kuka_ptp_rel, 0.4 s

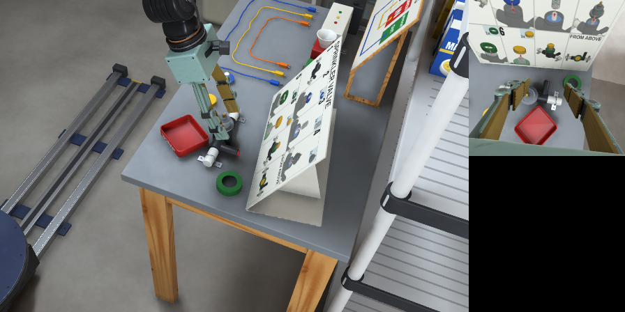R joints -30 47 106 -62 12 -95, 826 392 141, 41 3 -91, 8 -100 0, 88. Torso joints 228. Camera 1111 -443 1083, -18 60 -78, 93 36 6

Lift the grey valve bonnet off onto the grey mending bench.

PTP_REL {A1 -2.85, A2 -0.32, A3 2.63, A4 -28.34, A5 1.90, A6 30.97}
